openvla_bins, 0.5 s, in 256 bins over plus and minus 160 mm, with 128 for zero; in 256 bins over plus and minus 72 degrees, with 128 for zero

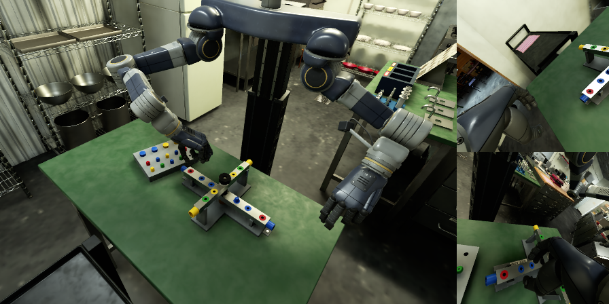R -109 21 806, -4 77 64, 99 -7 15, 34, tips 15 22 124, 23 71 125, 6 71 125, -10 40 66, -22 39 60. L 247 147 579, -7 76 64, 75 -38 54, 37, tips 15 -21 125, 23 -72 125, 6 -73 125, -10 -40 66, -21 -39 60. Base. Camera 1527, 6 -77 -64

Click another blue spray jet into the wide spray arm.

77 111 174 125 155 152 90 128 128 128 128 128 128 128 128 128 128 128 128 128 128 128 128 128 128 128 128 128 98 128 128 128 128 128 128 128 128 128 128 128 128 128 128 128 128 128 128
